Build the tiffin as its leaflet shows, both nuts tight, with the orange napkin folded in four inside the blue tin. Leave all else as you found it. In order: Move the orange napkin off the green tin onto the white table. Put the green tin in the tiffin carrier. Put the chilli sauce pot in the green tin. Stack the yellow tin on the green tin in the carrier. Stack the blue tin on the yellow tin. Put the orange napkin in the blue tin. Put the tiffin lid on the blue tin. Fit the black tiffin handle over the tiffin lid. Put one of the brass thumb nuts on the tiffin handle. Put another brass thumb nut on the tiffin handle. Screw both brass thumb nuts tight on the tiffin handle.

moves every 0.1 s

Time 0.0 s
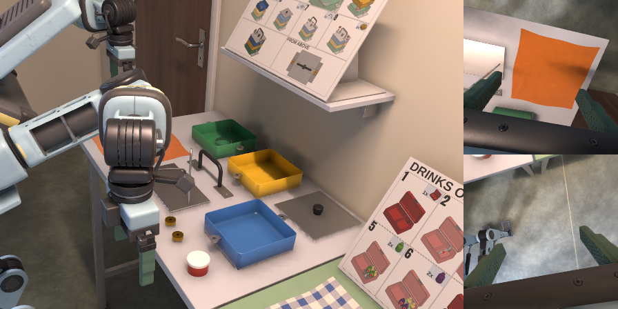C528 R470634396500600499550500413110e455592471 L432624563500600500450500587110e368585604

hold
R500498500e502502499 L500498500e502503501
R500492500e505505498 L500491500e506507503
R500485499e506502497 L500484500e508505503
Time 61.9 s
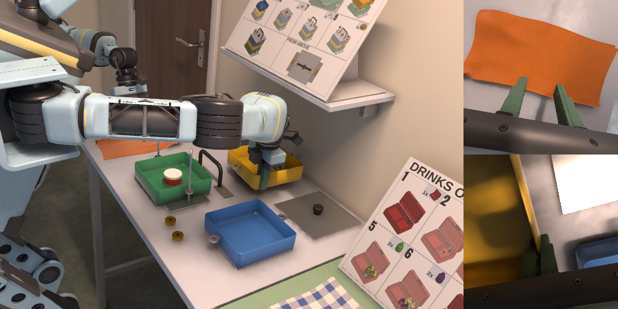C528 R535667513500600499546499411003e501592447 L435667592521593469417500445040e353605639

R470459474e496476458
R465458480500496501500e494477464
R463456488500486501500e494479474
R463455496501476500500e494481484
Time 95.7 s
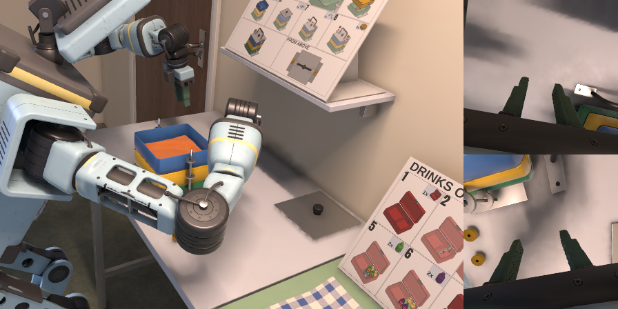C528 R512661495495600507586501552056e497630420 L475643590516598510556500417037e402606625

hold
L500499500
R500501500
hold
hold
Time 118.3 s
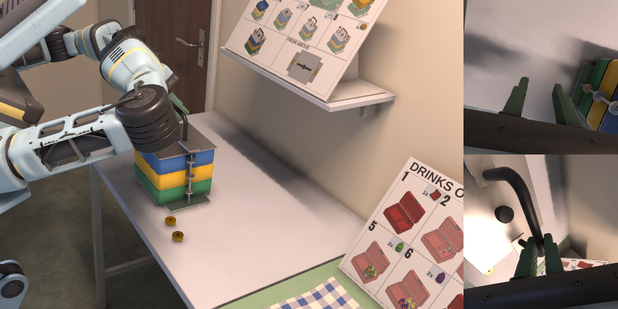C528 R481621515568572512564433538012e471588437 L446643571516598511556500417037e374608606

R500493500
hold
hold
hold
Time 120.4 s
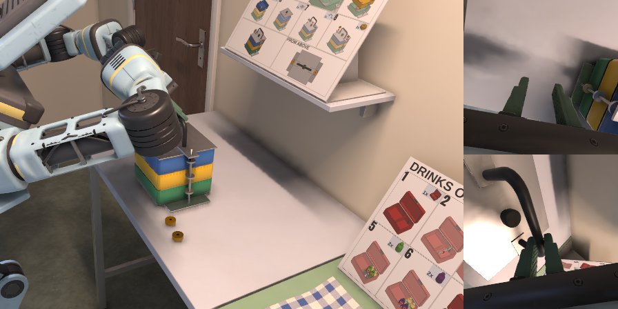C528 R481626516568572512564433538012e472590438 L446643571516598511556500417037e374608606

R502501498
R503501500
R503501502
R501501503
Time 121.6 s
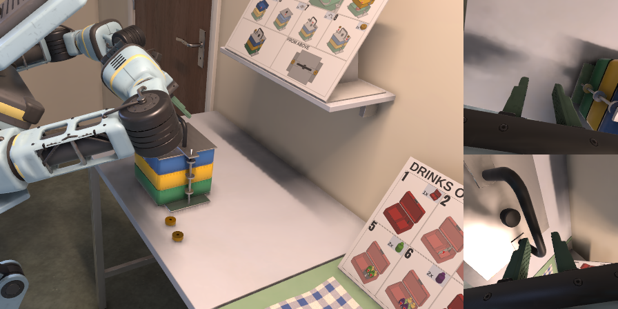C528 R481626516568572512564433538032e472590438 L446643571516598511556500417037e374608606

hold
R496495499
R487486497e496488500
R481484491500500503500
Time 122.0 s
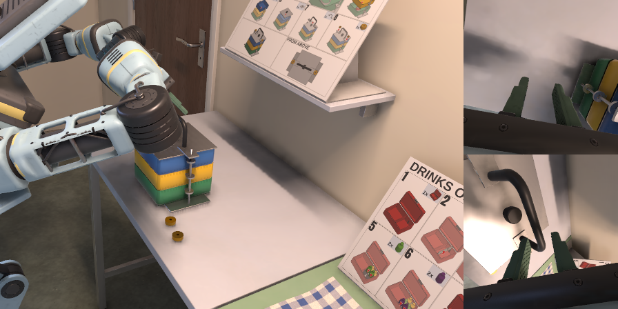C528 R478622515568573512564434538032e471588438 L446643571516598511556500417037e374608606

R480490482500501506500
R485504470499504512508
R490519457497507518500e502503463
R496533450497509522518e501508453
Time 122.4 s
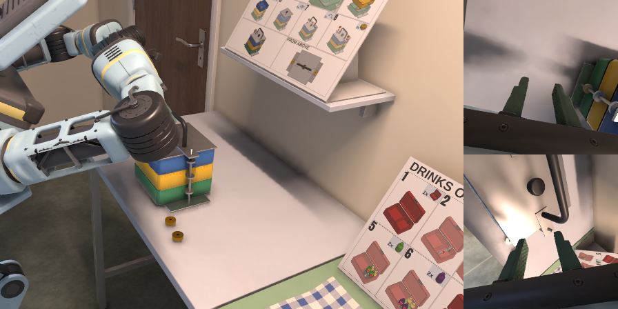C528 R471626500552585507579449534046e471588428 L446643571516598511556500417037e374608606

R501541450498511525500
R508548456498512525500
R515554465499513524500
R517555475501512521500
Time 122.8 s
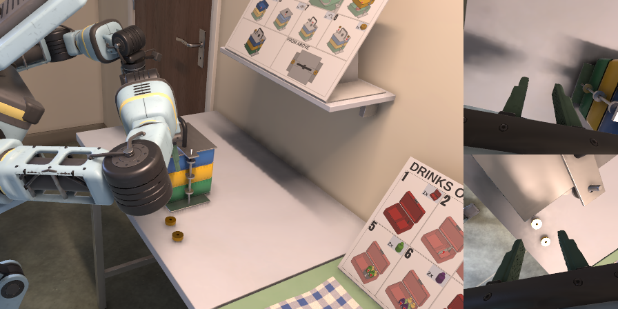C528 R474648482518598500597482517050e471601408 L446643571516598511556500417037e374608606

R516554484501511517500e498528479
R512547491500509513500e499519491
R507535497500507509500
R504521500500504505500
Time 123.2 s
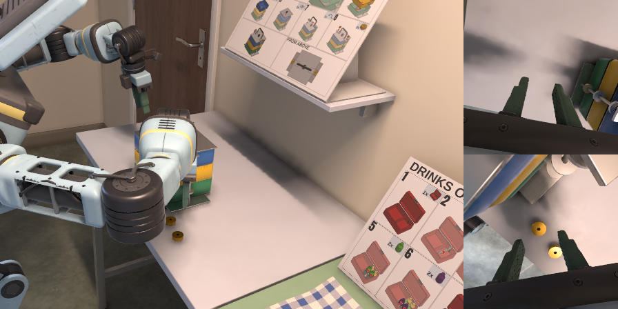C528 R478666479500600501600500505050e470610402 L446643571516598511556500417037e374608606

R501509501
hold
R500499500
hold
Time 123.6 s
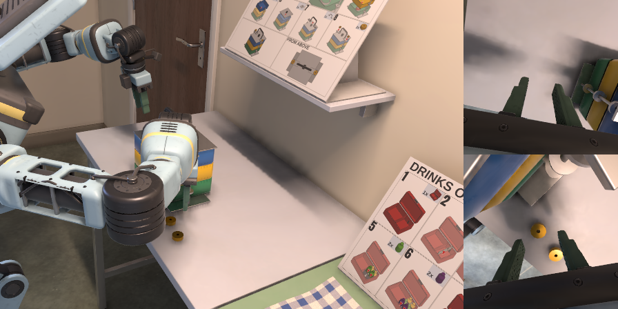C528 R479667479500600501600500504050e470612403 L446643571516598511556500417037e374608606

R500503500
R498511500499500500500
R497516500
R498517500
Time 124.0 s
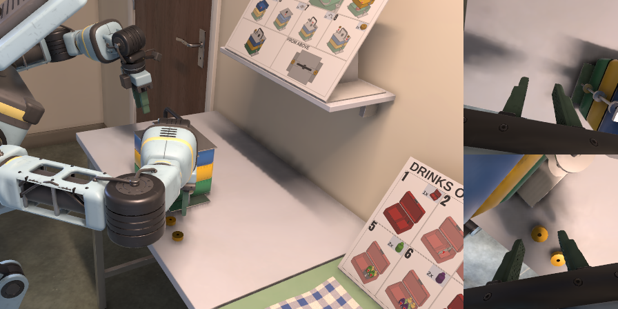C528 R478672479500600500600500505050e470613403 L446643571516598511556500417037e374608606

R498517499
R499517499
R500513500500500500460
R501506500500500500460
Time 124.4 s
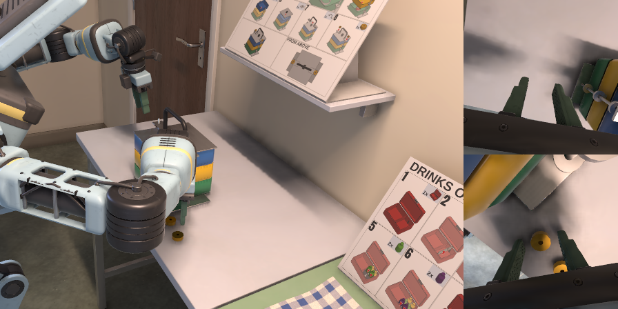C528 R478678479500600499600500505042e471616403 L446643571516598511556500417037e374608606

R500501501500500500460
R500500500500500500465
R500500500
hold
R500494500
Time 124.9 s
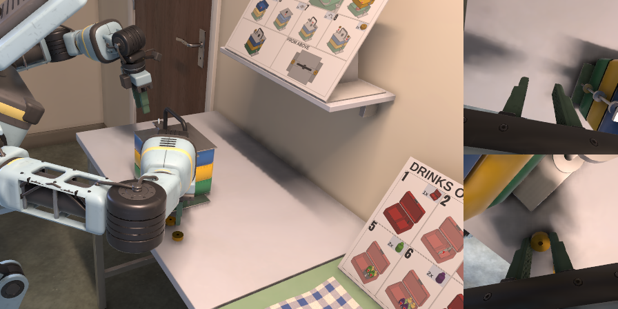C528 R478678479500600500600500505026e471616403 L446643571516598511556500417037e374608606

R500483500
R503469500501500500500e499487499
R509456500502501500500e498481497
R513448503e500480503
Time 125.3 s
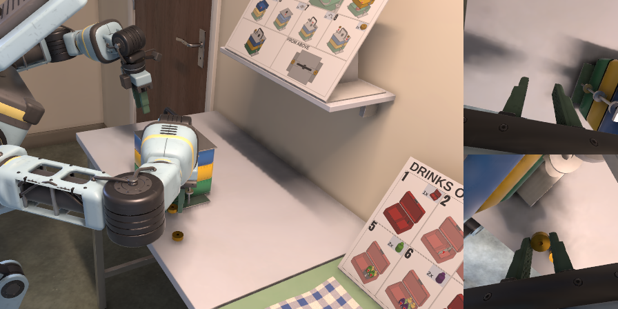C528 R479665479500600501600500504026e470611402 L446643571516598511556500417037e374608606

R514446510500501500500e502479514
R514446517498501500500e504477523
R514447522498500499500e504475531
R511453530
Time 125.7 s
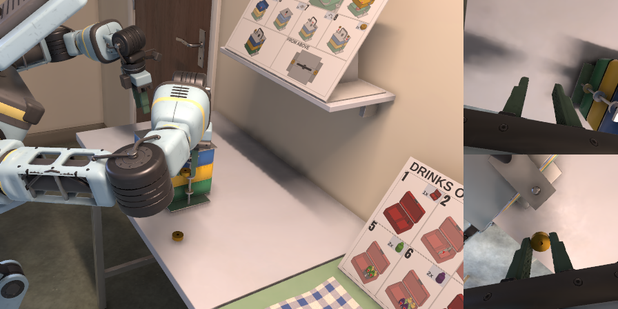C528 R486642485500600500600500503026e472601411 L446643571516598511556500417037e374608606

R508465539499501499500
R504480541500501500500
R499494535
R497502522
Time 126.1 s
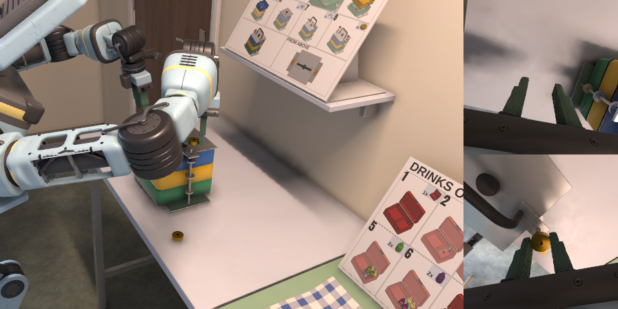C528 R488632501500600499600500502026e473596429 L446643571516598511556500417037e374608606

R499502509
hold
R500500500
hold
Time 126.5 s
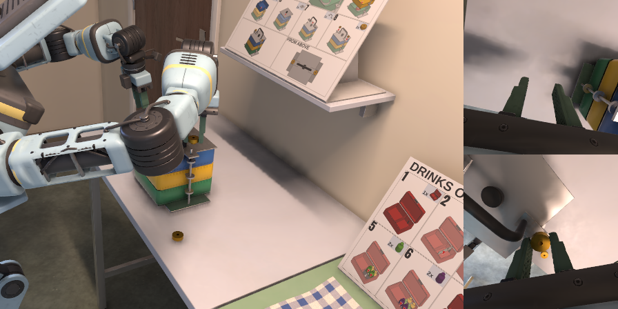C528 R488632504500600500600500502026e473596431 L446643571516598511556500417037e374608606

R499501498
R498503494500500501500
R498504492
R499505494
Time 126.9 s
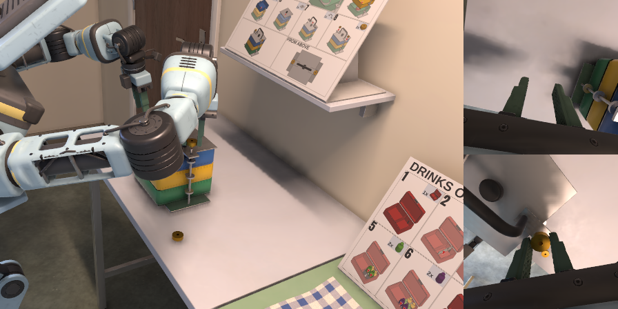C528 R487634501500600500600500502026e473597429 L446643571516598511556500417037e374608606

R500506497
R500506499
R500507500e500500498
R500507500
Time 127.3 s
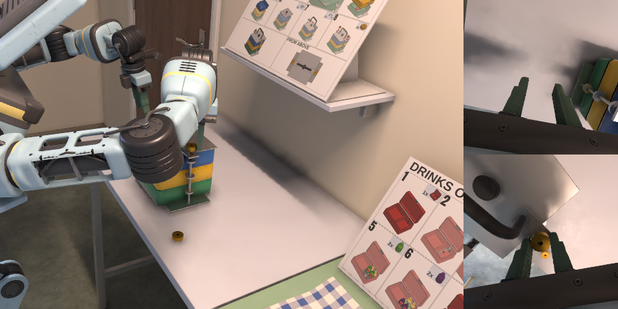C528 R487637501500600500600500502026e474597427 L446643571516598511556500417037e374608606

R500505500
hold
hold
hold
R500500500500500500511
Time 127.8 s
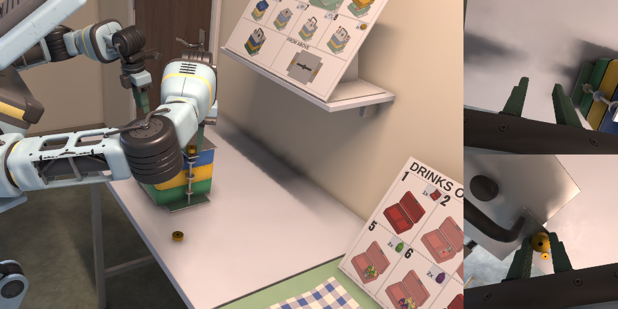C528 R487638501500600500600500502025e474598427 L446643571516598511556500417037e374608606

hold
hold
hold
R500494500 L496503506
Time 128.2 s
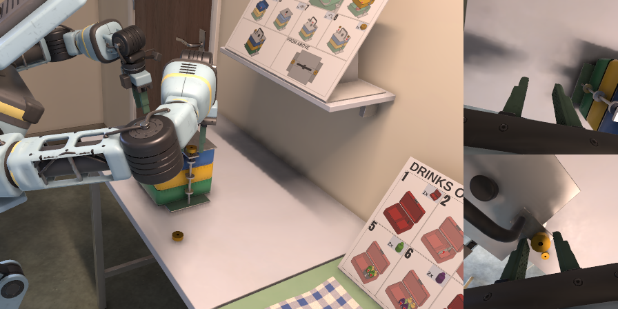C528 R487638501500600500600500502036e474598427 L446643571516598511556500417037e374608606

R500483499 L488510516
R499481494500502500500 L480518528
R499493486500505500500 L473523538
R500511475500510500508 L472523538
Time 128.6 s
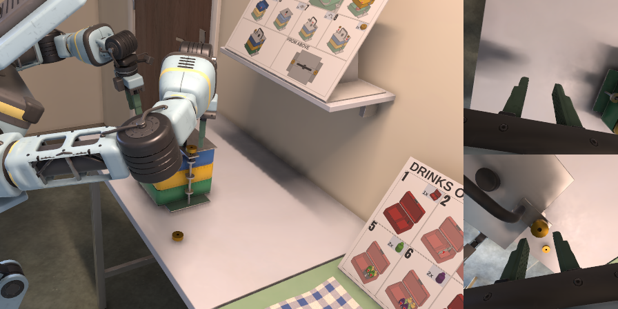C528 R487633497500600500600500497036e473596425 L437651585516598511556500417037e363613613

R499528464500514500500 L478519530
R499540457500516500510e496518454 L487512518
R499547456500517500500e493521453
R499549458500517500500e490521455 L499500501
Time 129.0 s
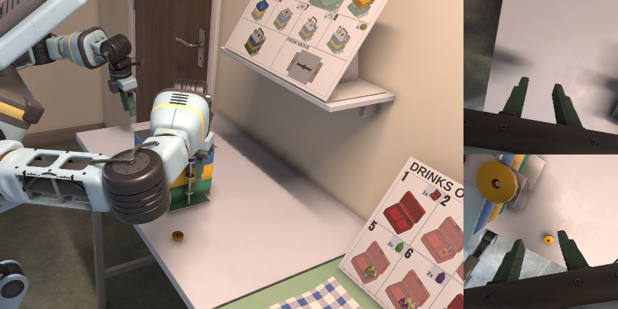C528 R486651478500600500596500472050e471604406 L432655592517598511556500417037e354616617

R499547460500517501500
R499539466500514501500
R499529475500510500500
R499517486500506500500
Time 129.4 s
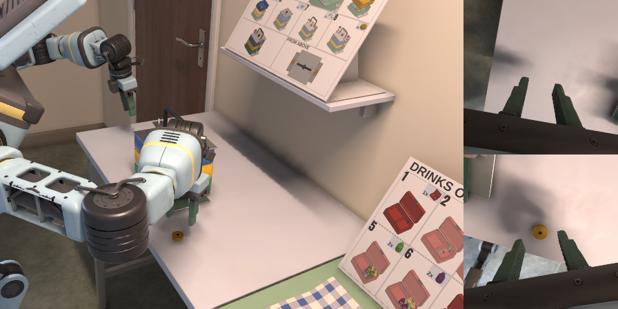C528 R485666465500600500589500455050e465611392 L432655592516598511556500417037e354616617

R500507494
R500501499
hold
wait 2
R499507500
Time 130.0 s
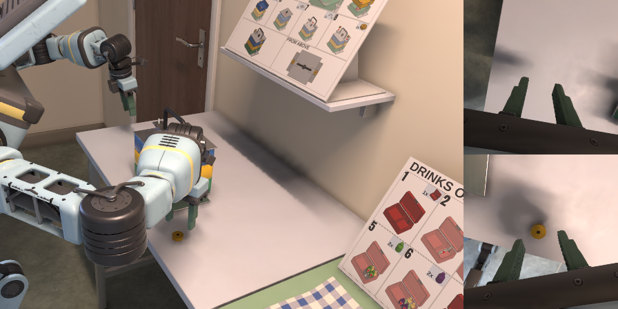C528 R484667465500600500589500454050e464612391 L432655592516598511556500417037e354616617

R497514500
R497518500
R498517501
R499517500
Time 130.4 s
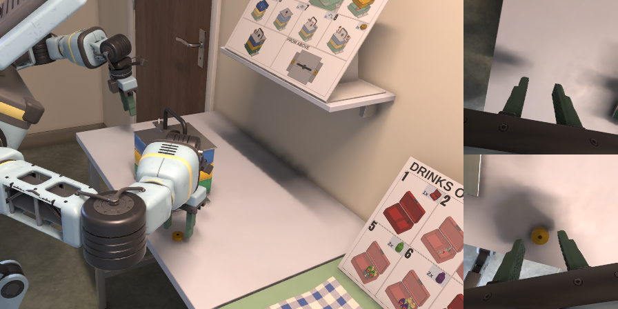C528 R483674465499600500589500454050e465614391 L432655592516598511556500417037e354616617

R500516500500500499460
R500510500500501499460
R500503500500500500460
R500500500
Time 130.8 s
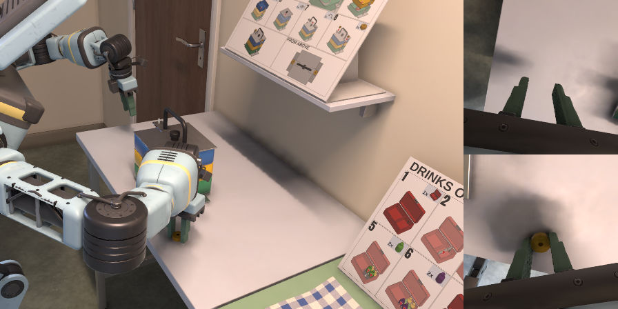C528 R483678465500600500589500454025e465616391 L432655592516598511556500417037e354616617

R500498500500500500500
R499490500
R499479501500501500500
R497466506500505500500e502486504
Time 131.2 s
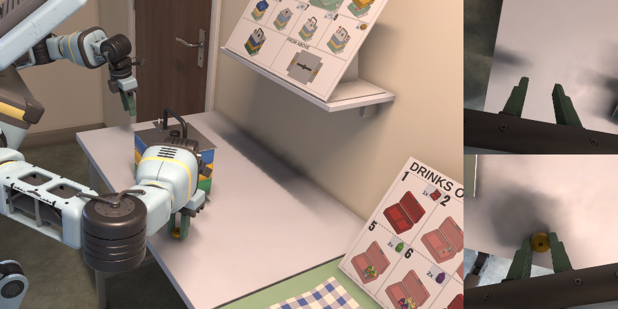C528 R483674465500600500588500453025e465615391 L432655592516598511556500417037e354616617

R493457511500509501500e505482511
R489452517500514501500e506481517
R487452522500518501500e508481523
R485453526499520501500e508477526
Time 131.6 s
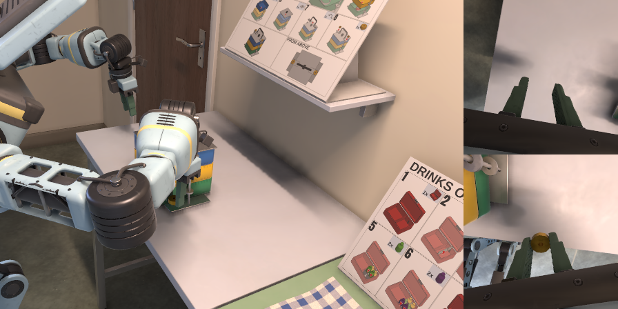C528 R479654472500600500577500436025e467607397 L432655592516598511556500417037e354616617

R483455528499520502500
R481459532500521502500
R479465537501522502500
R478474543500523501500
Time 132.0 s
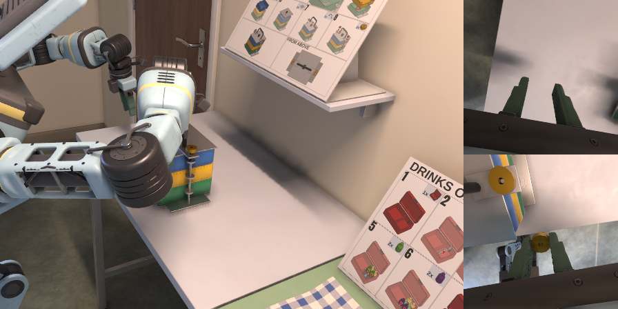C528 R472636486497600500553502415025e471597411 L432655592516598511556500417037e354616617

R476481547500523501500e501478546
R475487549500522501500e498480546
R475490549501522501500e496484546
R477494550501523501500e493486547
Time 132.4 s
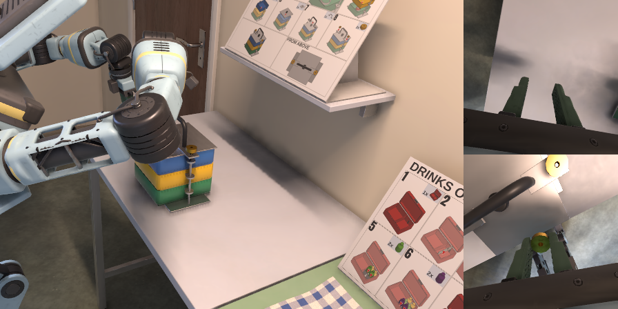C528 R462629508496600501522502402025e471588432 L432655592516598511556500417037e354616617

R479496551501523501500e490488548
R485499553500526500500e486489550
R494501552500528499500
R507506544499529498500
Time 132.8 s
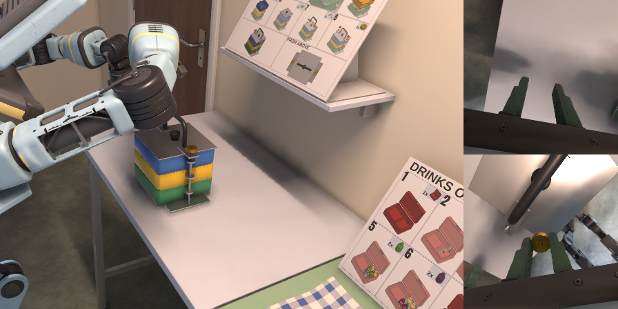C528 R457628531497600502483501401025e466583454 L432655592516598511556500417037e354616617

R518510534499527498500
R521510521499521498500
R517507511499514498500
R510504504
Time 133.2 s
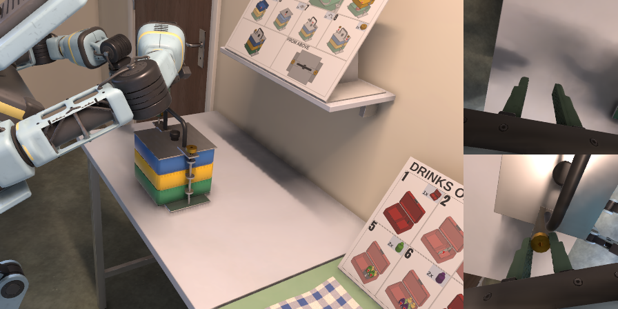C528 R464632541500600500453500412025e463585465 L432655592516598511556500417037e354616617

hold
R501501499500500500500
hold
hold
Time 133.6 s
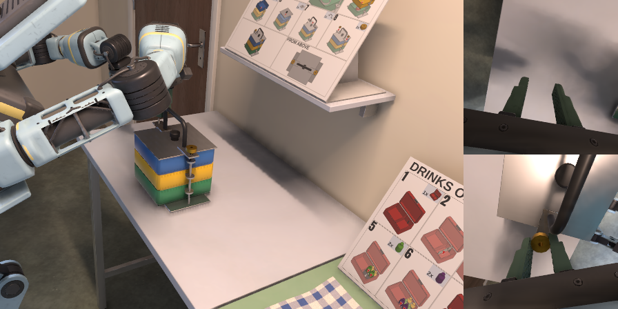C528 R465633541500600500452500412025e463585465 L432655592516598511556500417037e354616617

R496501501
R492503503
R492505503
R495506502
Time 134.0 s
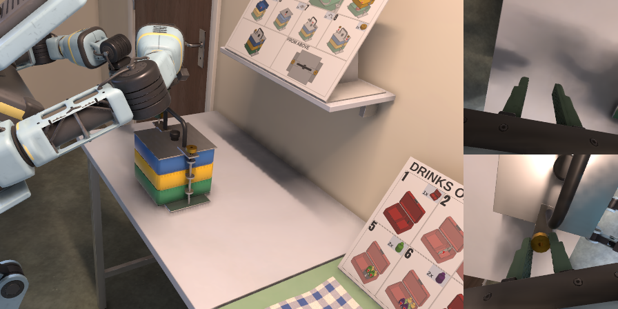C528 R463634542500600500452500412025e462586466 L432655592516598511556500417037e354616617

R498506500499501501500
R500507500
R501508500500500500500
R501508500
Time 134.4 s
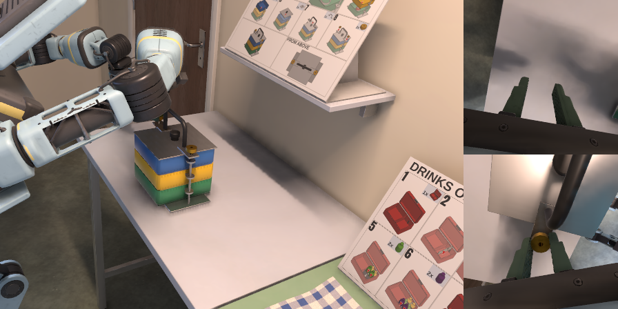C528 R462637543499600499451499413025e463587467 L432655592516598511556500417037e354616617

R501504499
hold
hold
R501501499500500500511
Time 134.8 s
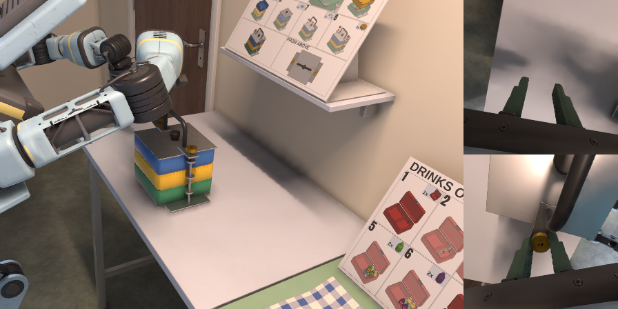C528 R462638543499600499452499413025e463588466 L432655592516598511556500417037e354616617

hold
hold
hold
R500493500500499500500e497493500
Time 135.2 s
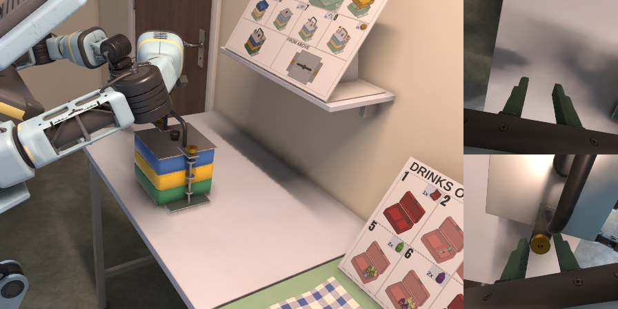C528 R462638542499600499452499412036e463588466 L432655592516598511556500417037e354616617

R499481499500498500500
R496475495500491500500
R492476490500478500500
R491483485500469500500
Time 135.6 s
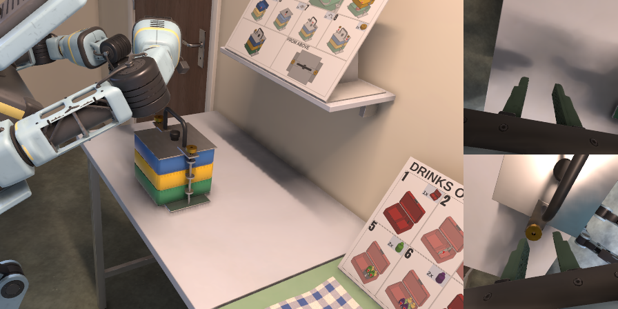C528 R460628539500600499473499404036e462584465 L432655592516598511556500417037e354616617

R491489484500465500500
R493494483500464500500e506499486 L503498496500496500500
R495497483500464500500e506500486 L507494490499489501500
R497498483500464500500e507503486 L513489481498481502500
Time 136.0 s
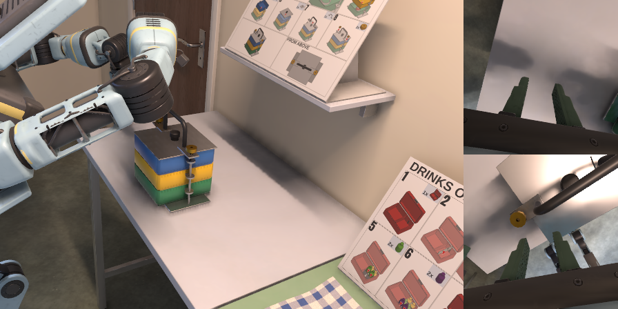C528 R457626532500600499526500404036e465583458 L434654589514598511565499424037e357616616

R499500484500464500500e508506487 L518484473498472502500e535485485
R501500484500464500500e508507487 L522481467497466502500e540474480
R502500484500464501500e508509486 L523480464496464502500e538466475
R503500485500464501500e507508487 L524479463496463502500e536470471
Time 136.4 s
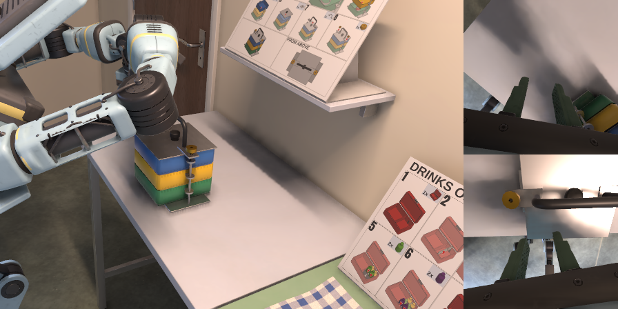C528 R457626525499600500573501431036e468586452 L443645574505599511594500465037e372605607

R504501485500464500500e506507487 L525478463496462501500e535473469
R505502485500464500500 L525479462496462500500e531475467
R505501486500464500500 L526480461496462499500e527481467
R505501486500464500500 L526483460495463498500e526487467
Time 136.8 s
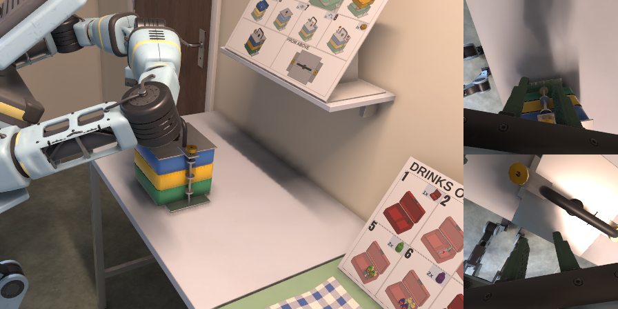C528 R459626519499600500598501479036e470590446 L454636556499600506598500522037e386595592

R505502486500464500500e504504486 L525487461495465498500
R506502487500464500500e502498485 L521492467497471498500
R506501487500464500500e502500486 L516497475498480499500
R506501487500464500500e503505488 L510499485498488499500
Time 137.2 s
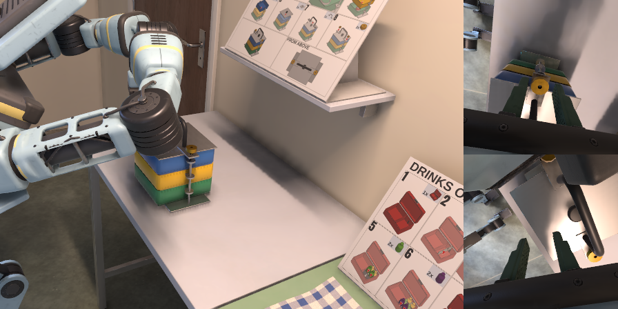C528 R461627513499600499594501533036e471591440 L461633543499600501582500557037e394592579

R507502488500464500500e502502488
R508502488501464500500e501498485 L501500500
R508501488501464500500e502503488
R509501488500464500500e503508490
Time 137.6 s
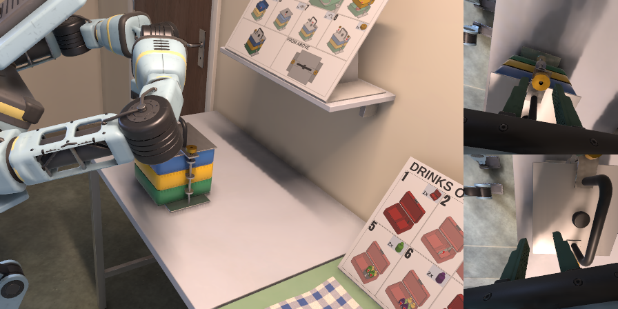C528 R464627507499600500563501577036e472592434 L462633542500600500581500558037e395592578

R510502489500464500500e502506491
R511502490500464499500e500499488 L500500500
R512502491500463499500e500499489
R513502492500464500500e501503491
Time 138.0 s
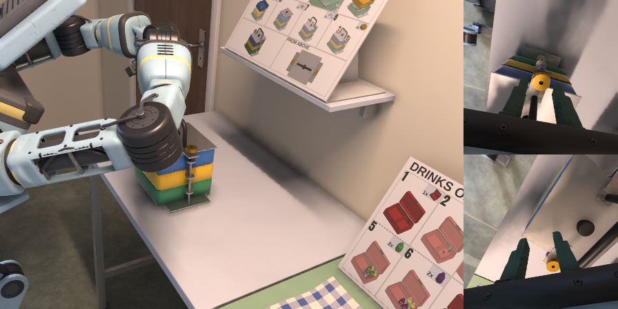C528 R469628503499600499514501599036e472593430 L462633542500600500581500558037e395593578

R514504493500464500500e502507493
R515504493500463500500e502507495
R516503495500463499500e499498493
R518504497500464499500e499498494
